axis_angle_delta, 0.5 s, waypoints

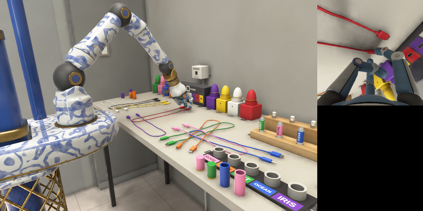R 636 69 23, 42 -3 -90, 90 -5 43, 31, tips 0 29 102, 18 10 147, -18 10 147. Base. Camera -71 -895 360, 47 84 -26, 86 -50 -7

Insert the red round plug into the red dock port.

position: 0.0 0.0 -1.8; rotation: 0.02 0.04 1.00 1.8; thumb: 0.0 0.0 -0.2; index: 0.0 0.0 0.0; middle: 0.0 0.0 0.0
base: 0.0 0.0 0.0
